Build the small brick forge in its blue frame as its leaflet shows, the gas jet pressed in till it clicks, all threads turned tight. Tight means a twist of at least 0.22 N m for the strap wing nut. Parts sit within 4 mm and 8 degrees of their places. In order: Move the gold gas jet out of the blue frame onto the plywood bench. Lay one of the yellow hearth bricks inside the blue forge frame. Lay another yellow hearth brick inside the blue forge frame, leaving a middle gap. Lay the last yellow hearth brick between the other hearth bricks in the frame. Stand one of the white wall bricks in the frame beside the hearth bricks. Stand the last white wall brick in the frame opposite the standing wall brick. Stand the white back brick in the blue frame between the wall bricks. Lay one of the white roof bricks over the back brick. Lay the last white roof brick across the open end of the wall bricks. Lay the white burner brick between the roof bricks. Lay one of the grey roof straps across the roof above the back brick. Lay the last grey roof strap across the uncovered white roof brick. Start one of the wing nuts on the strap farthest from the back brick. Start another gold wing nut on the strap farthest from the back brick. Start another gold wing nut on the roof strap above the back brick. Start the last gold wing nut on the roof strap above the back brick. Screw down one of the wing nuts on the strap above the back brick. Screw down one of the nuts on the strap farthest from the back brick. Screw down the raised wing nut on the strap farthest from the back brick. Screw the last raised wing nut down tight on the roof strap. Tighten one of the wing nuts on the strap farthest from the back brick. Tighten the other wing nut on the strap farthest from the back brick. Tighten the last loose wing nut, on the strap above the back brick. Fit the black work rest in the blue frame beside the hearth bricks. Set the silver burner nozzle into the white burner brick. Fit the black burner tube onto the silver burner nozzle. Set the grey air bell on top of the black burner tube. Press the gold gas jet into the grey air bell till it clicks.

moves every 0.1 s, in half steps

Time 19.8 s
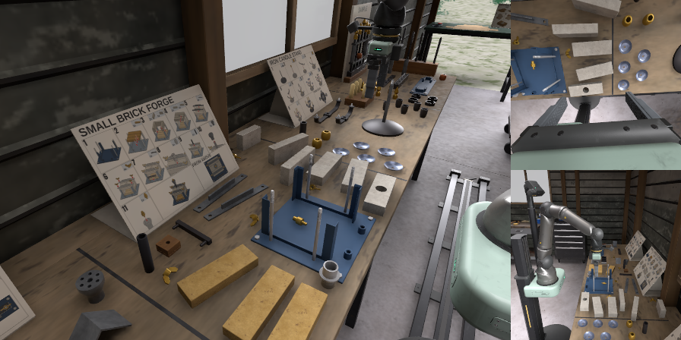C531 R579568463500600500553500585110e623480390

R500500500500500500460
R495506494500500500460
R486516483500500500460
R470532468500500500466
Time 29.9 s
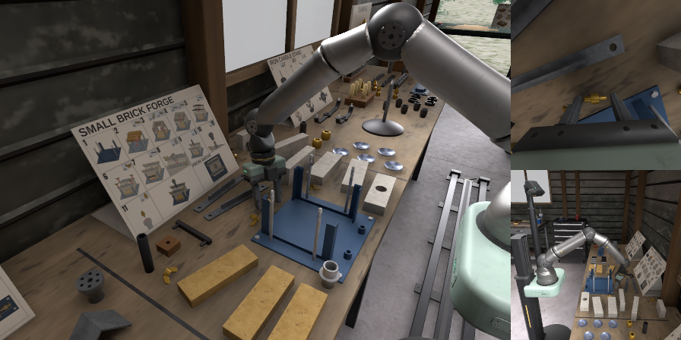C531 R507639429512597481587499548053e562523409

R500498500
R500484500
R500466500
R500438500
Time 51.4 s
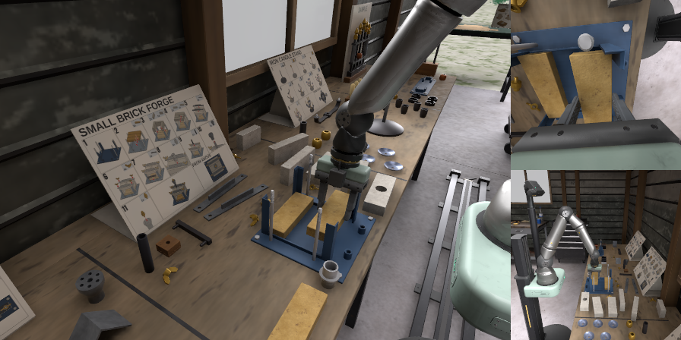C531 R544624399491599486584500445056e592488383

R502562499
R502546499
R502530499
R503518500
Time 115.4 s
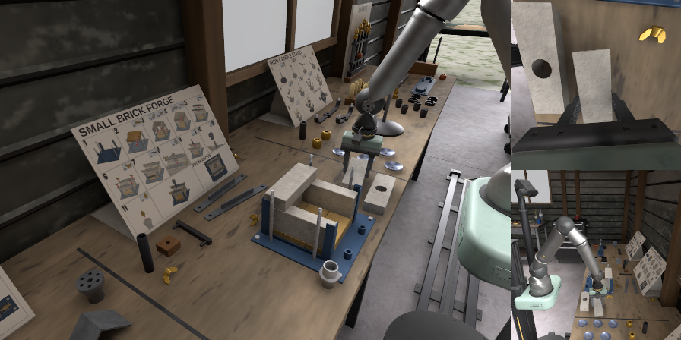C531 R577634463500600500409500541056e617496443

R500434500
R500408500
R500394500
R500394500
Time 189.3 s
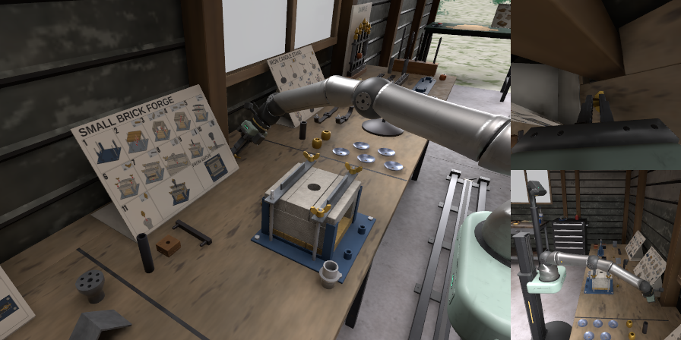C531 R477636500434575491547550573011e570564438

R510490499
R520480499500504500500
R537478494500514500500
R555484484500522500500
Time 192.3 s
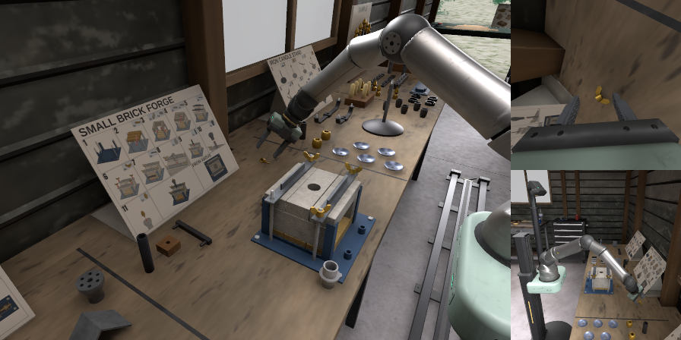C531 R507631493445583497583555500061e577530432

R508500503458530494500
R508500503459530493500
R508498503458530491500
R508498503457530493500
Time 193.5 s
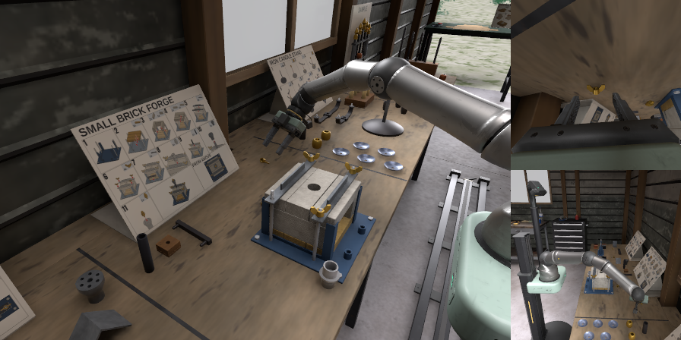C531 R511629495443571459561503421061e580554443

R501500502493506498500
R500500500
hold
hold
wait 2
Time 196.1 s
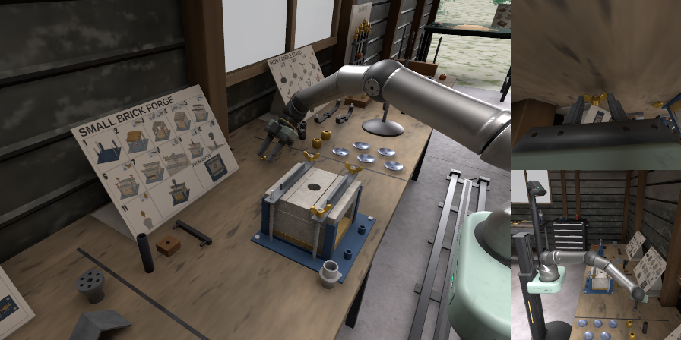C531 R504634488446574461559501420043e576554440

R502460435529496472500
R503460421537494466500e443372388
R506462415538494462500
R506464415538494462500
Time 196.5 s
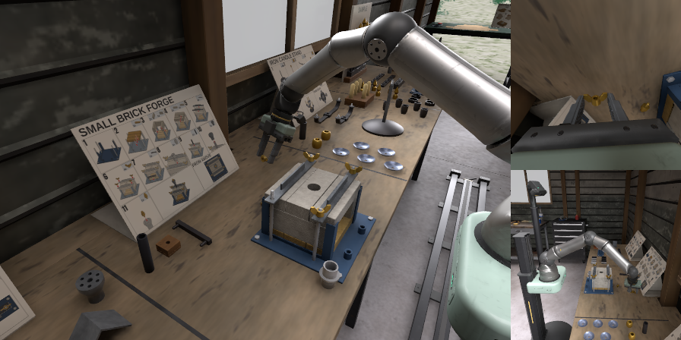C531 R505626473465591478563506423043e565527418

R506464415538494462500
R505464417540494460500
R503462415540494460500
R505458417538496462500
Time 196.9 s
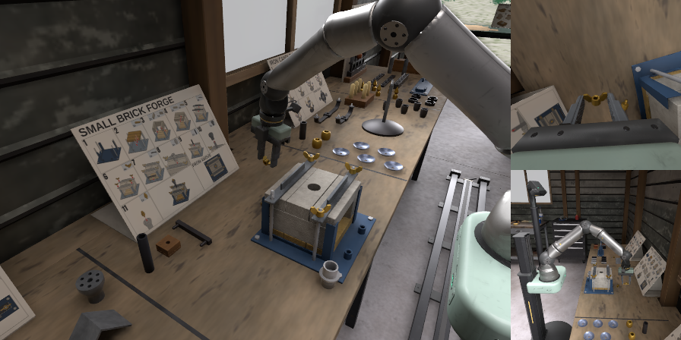C531 R506617452496599510569510429043e557515387

R503458418540496463500
R502458416541494462500
R503456415540494460500
R503454415540496460500
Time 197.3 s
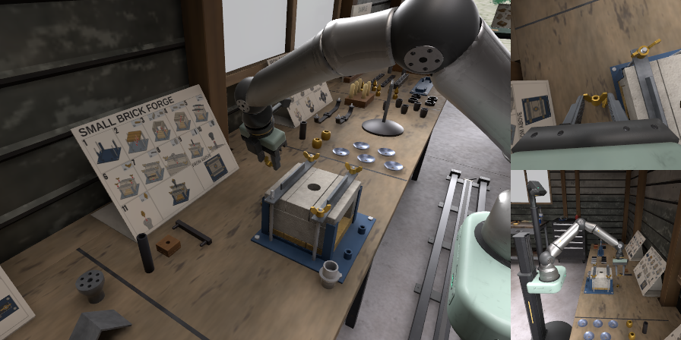C531 R507609436519592535574510434043e552515357

R501452415541496462500
R501452415541494462500
R501450415541494462500
R499450413541496462500
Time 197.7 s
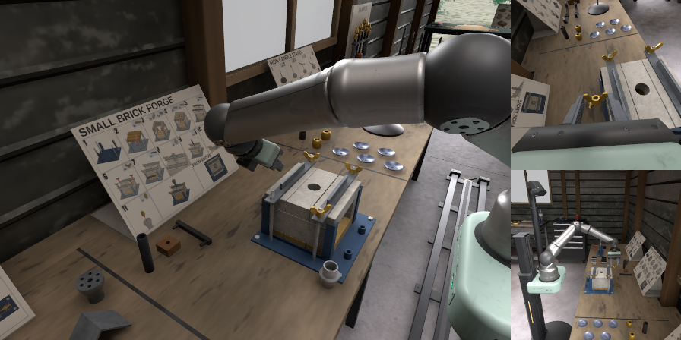C531 R508598417540569561580507440043e552525331

R498452412541496462500
R498458415540496463500
R499468419537496466500
R497492439526498475500
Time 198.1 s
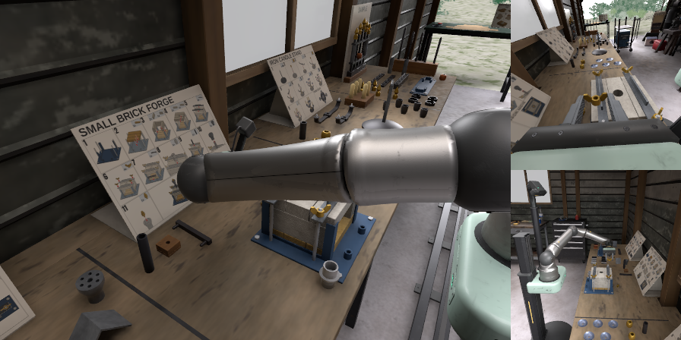C531 R508589397552533579583502445043e554538315

R498516464515498484500
R498536486
R500546494503500497500
R500538500
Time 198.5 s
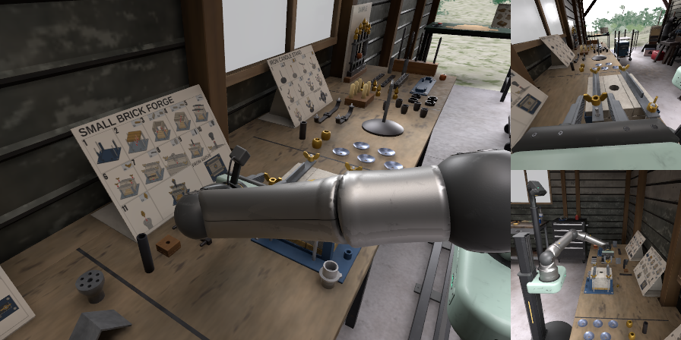C531 R508595394553526581583500445043e553547311

R500522500
R500508500
hold
hold
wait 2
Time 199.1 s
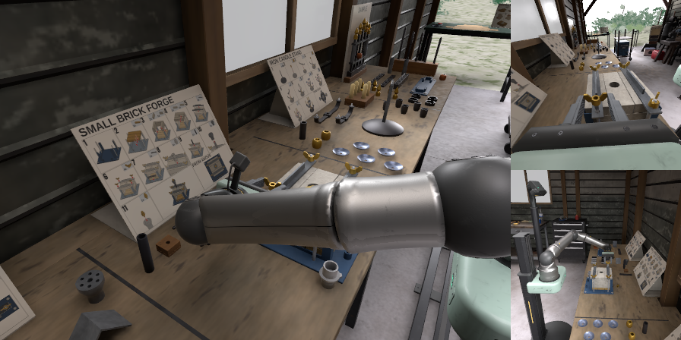C531 R508598394553526581583500445043e552548311

R500504500500500500505
R498510501502500499500
R498512501
R500510500
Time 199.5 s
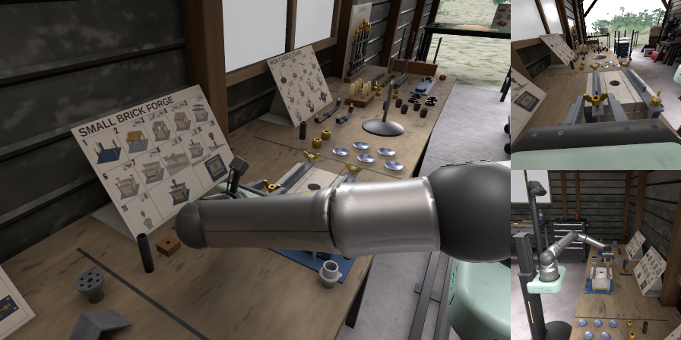C531 R507600394553525581583500445043e552550311

hold
hold
hold
R500508500
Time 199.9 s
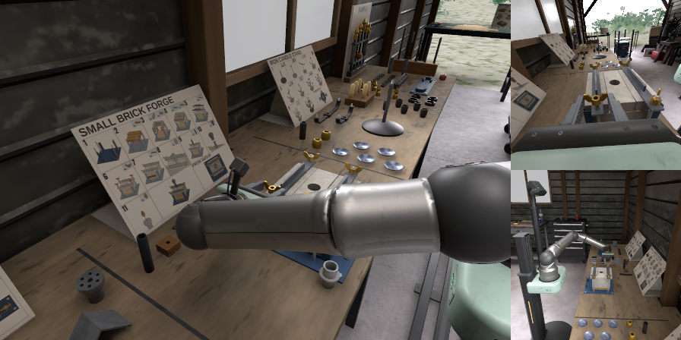C531 R507601394553525581583500445043e551550311

R500516500
R500516500
R500512500
hold
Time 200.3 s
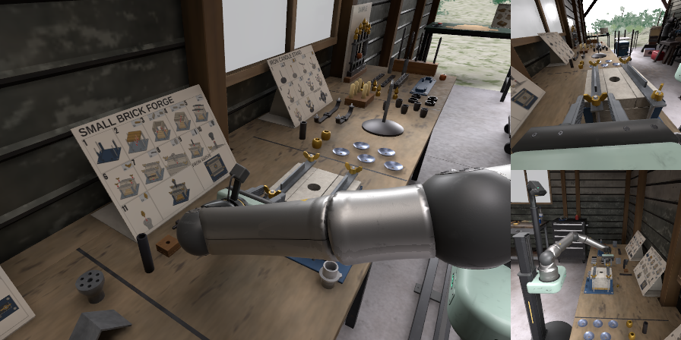C531 R508604394554525581583500445043e551552311

hold
R499504498500500500514
hold
hold
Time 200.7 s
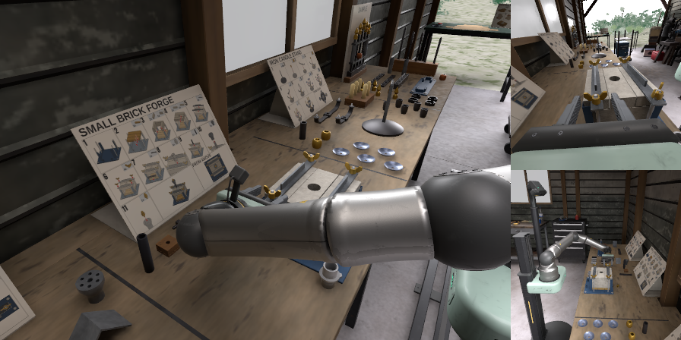C531 R507604394554525581583500445057e551552311

hold
R500496500
R493486492
R488474484498500501500
R489464481497500503500
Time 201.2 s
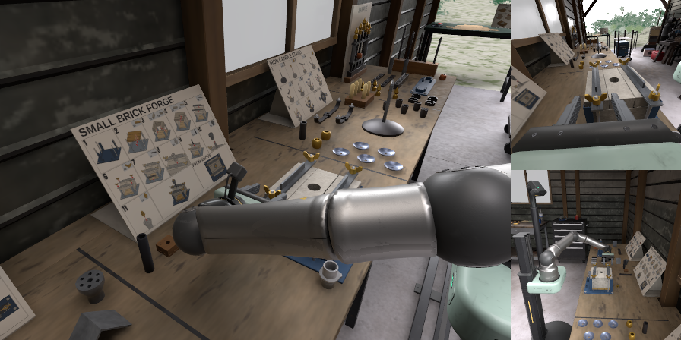C531 R507602393554525581583500445057e551551311

R492460488493500504460
R501474502476500515460e517442507
R509492513460500527460
R512502516445498534481
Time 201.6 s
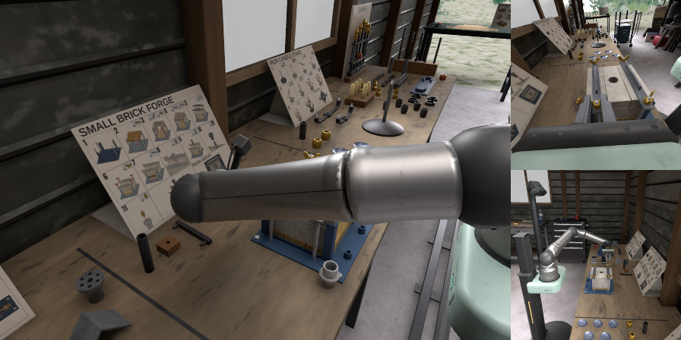C531 R506596392549545575583500445010e555538313

R512508516439498539500
R513508515436498542500
R512508514435498541500
R509506513435500541500
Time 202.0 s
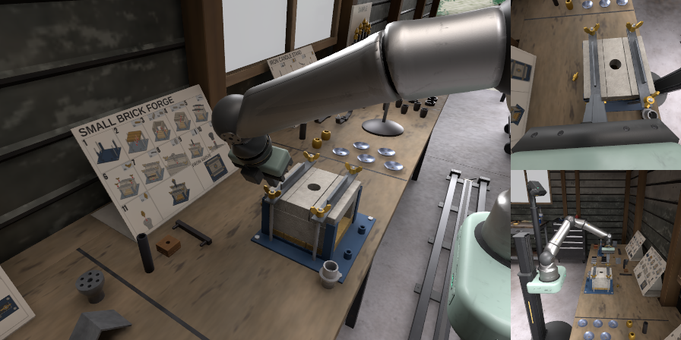C531 R509597395528586542585499447000e565510330

R509502511439500539500
R508498509449498533500
R505498506463498524500
R503500503476500515500
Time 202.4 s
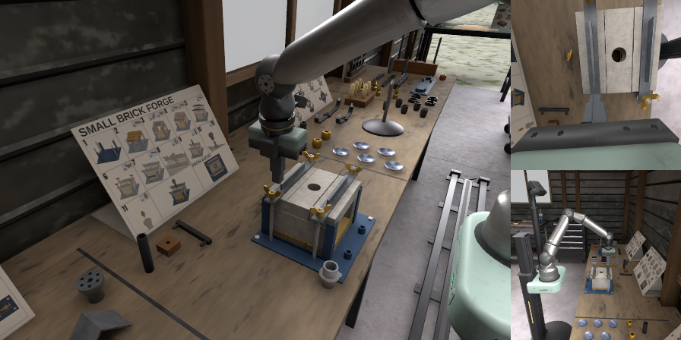C531 R510598397504600506585500447000e574496350

R501498502487500509500
hold
hold
hold
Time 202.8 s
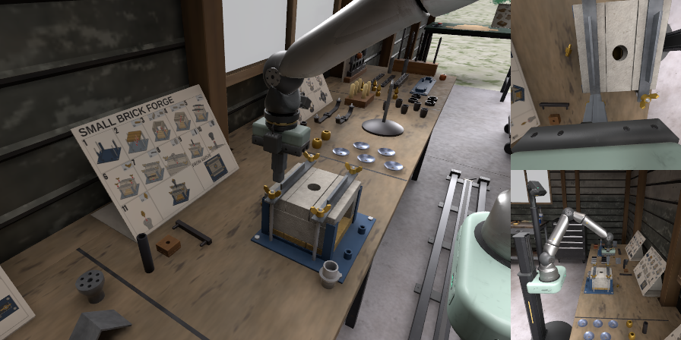C531 R511597398500600500585500447000e576494353

hold
hold
R498510501
R497520503499502498500
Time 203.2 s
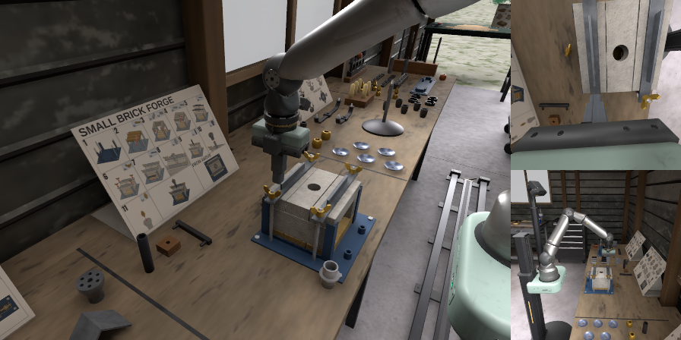C531 R510599398500600500585500447000e575494353

R500522500
R505516496
R512508490
R513504481
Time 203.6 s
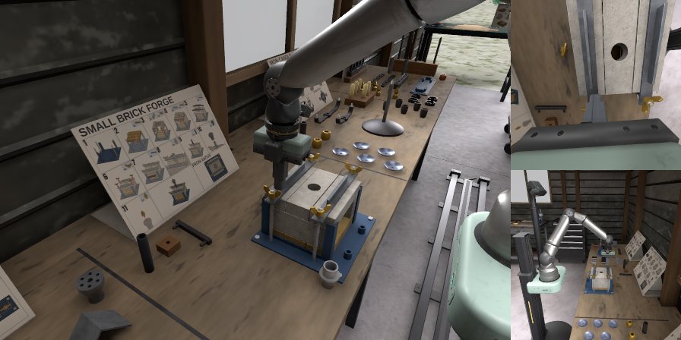C531 R511602397500600499585499447000e574495353

R508500469
R499498462
R483500465
R467500471
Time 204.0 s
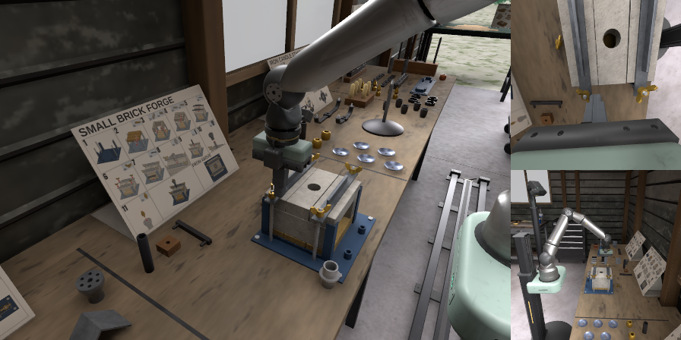C531 R510602389500600500585500447000e576495350

R458502488
R457500508
R464500526
R477502538
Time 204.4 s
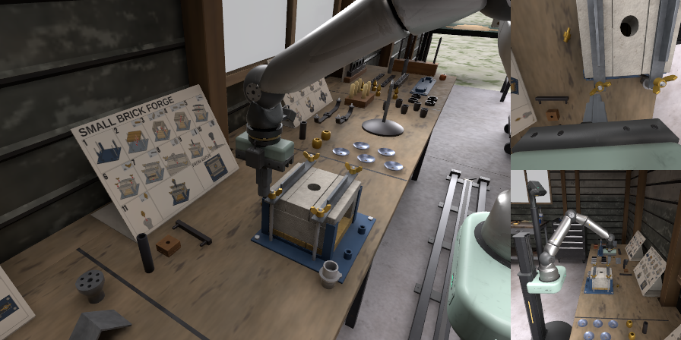C531 R503602390501600500585499447000e570499350

R500500543
R517500541
R533500532
R543500519
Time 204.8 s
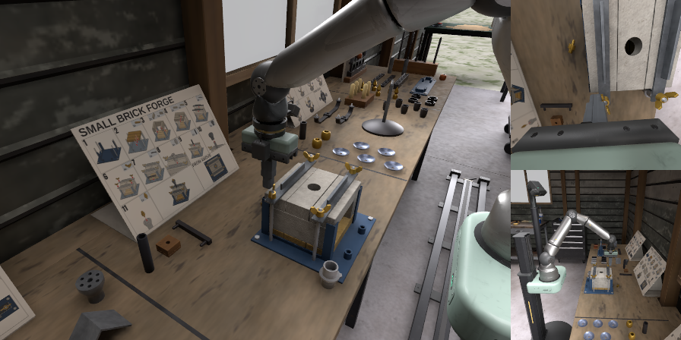C531 R507602399500600499585499447000e570498354

R543500495e526480488
R537500476
R525500462
R507502457
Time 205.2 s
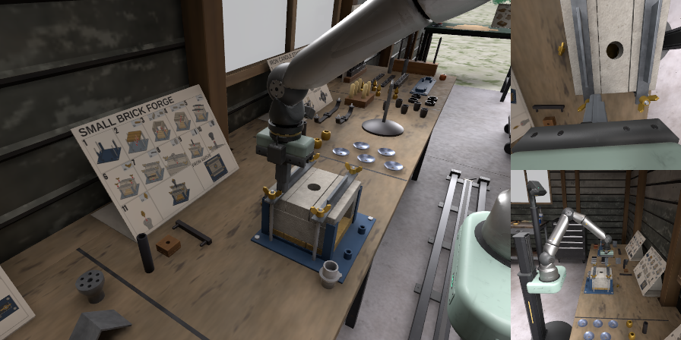C531 R513602394500600500585500447000e575494351

R485502458
R470500465
R459500483
R456500501
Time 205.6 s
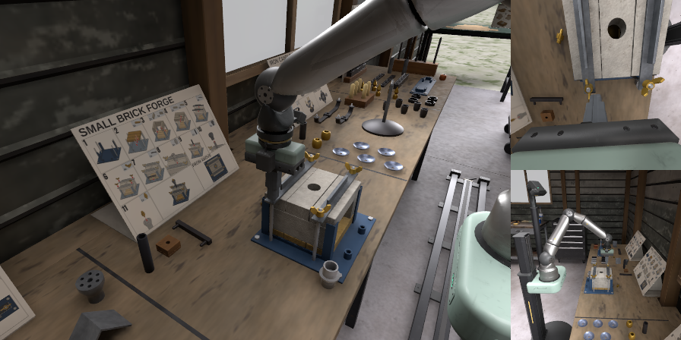C531 R506602388501600500585499447000e573496348

R463500521
R473500536
R491500545
R510502542
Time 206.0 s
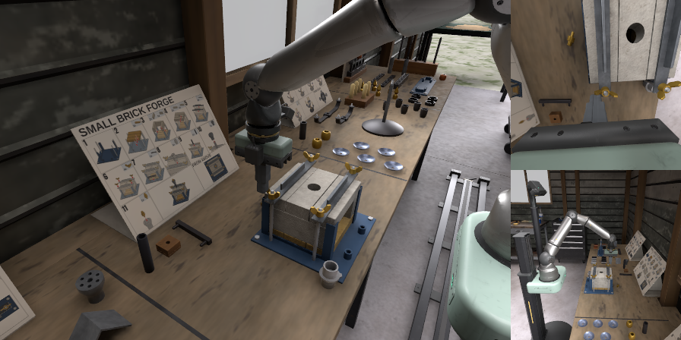C531 R502602395501600499585499447000e568500351

R527500535
R541500523
R544500502
R538500480
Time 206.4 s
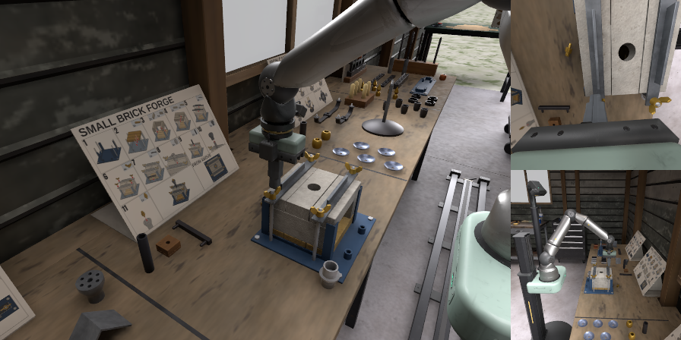C531 R509602399500600499585500447000e572497354

R529500467
R513500457
R492500457
R477500464
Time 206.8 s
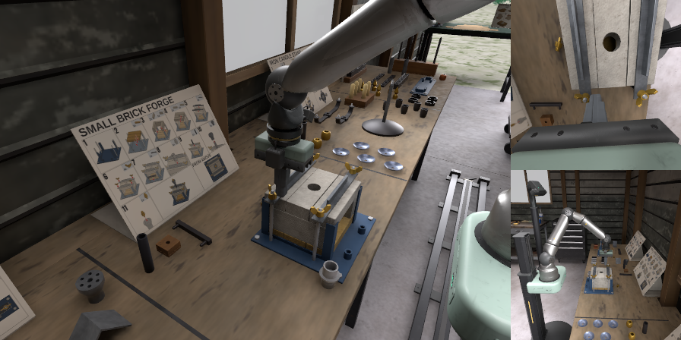C531 R511602390500600500585500447000e576494350

R462500477
R456500495
R461502516
R468502530
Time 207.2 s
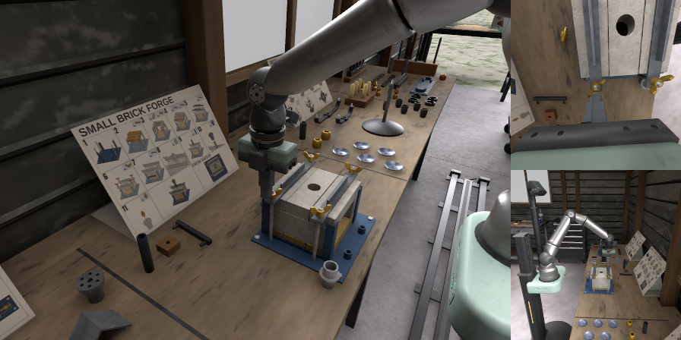C531 R504602389501600499585499447000e571498349

R486500541
R504500544
R521500537
R538500528
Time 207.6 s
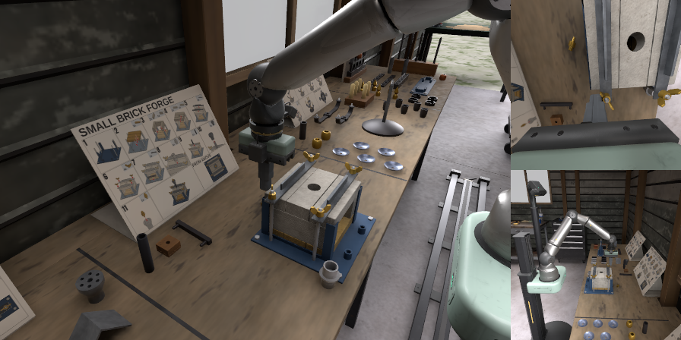C531 R505603398500600499585499447000e569499353

R545500509
R542500487e528482486
R533500471
R519500460
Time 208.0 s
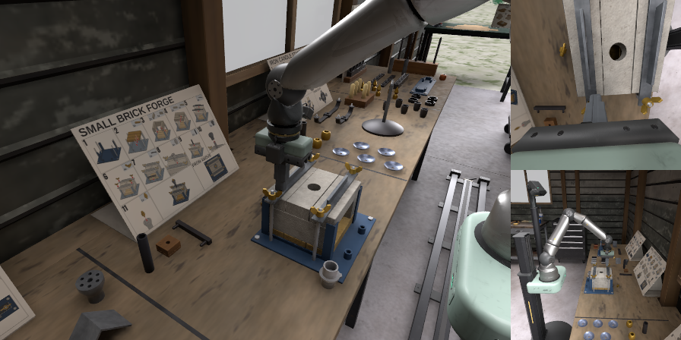C531 R513603395500600500585500447000e574495352

R497500457
R480500459
R465500469
R457502487
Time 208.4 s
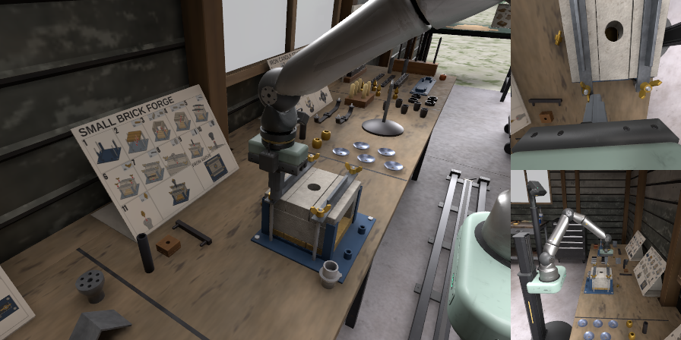C531 R508603388501600500585499447000e574496348

R459502511
R465500527
R479500540
R497500542
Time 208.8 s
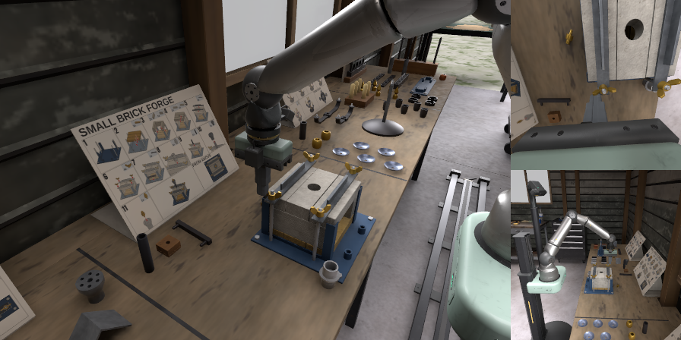C531 R502603394501600499585499447000e568500351

R516500537
R525500529
R528500518
R524500506
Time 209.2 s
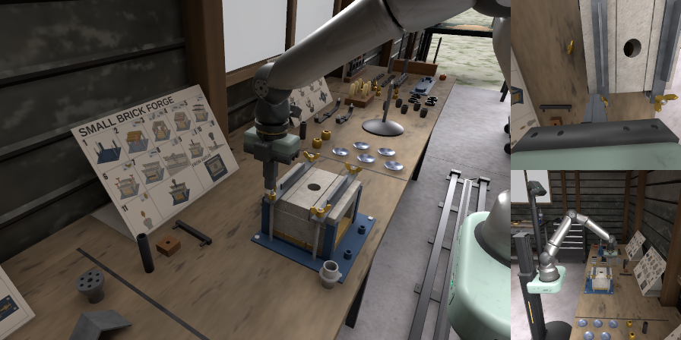C531 R507603399500600499585499447000e570498354

R513500500
hold
hold
hold
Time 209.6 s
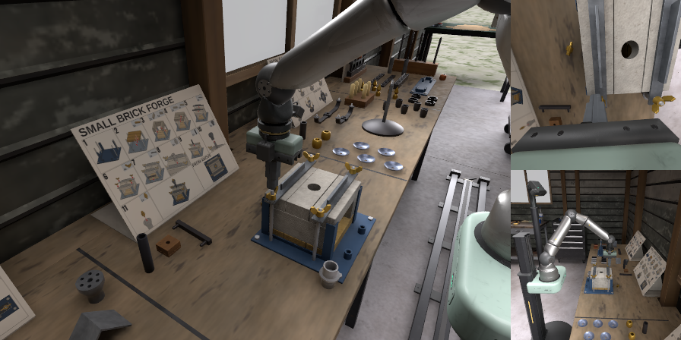C531 R507603399500600499585500447000e571498354

R506488498
R515478493
R536478477
R555486460
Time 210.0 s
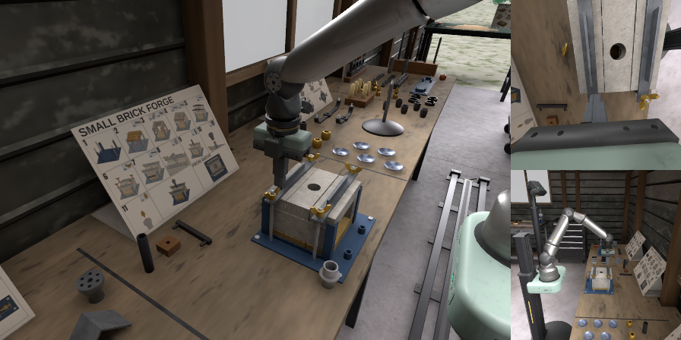C531 R513599395500600499585500447000e575494353

R570490450
R572492449
R558496457
R543498468
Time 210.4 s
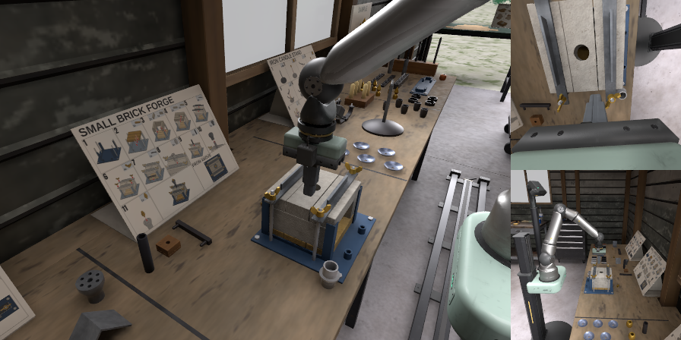C531 R527598385500600500585500447000e590486351

R527498482
R515498490
hold
hold
hold
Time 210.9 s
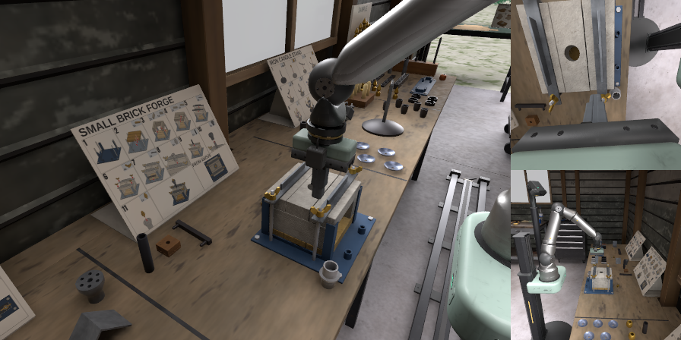C531 R530598383500600500585500447000e595484351

hold
hold
R500510500
R501518502501498502500
R504520502
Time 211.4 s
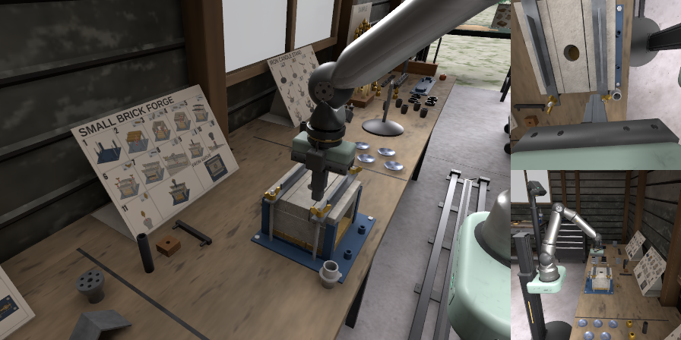C531 R530600383500600500585500447000e594485351

R508516501e492504491
R513508500
R522502494
R529500485
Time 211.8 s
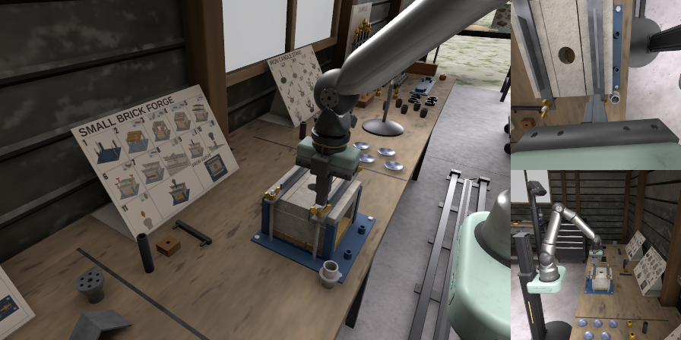C531 R533602383500600500585500448000e595485350

R526500472
R513500460
R496500459
R477502464
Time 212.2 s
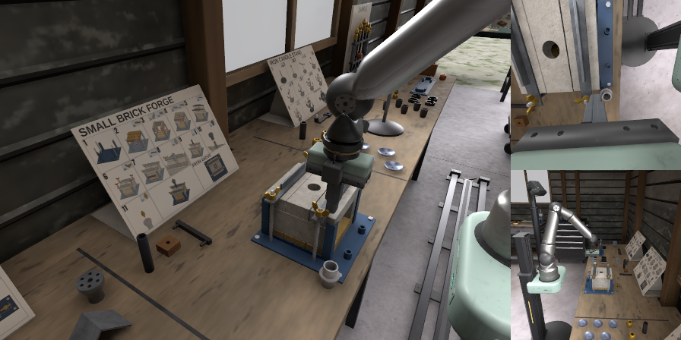C531 R536602376500600500585501447000e599483350

R464500473
R457500493
R459500514
R467500529
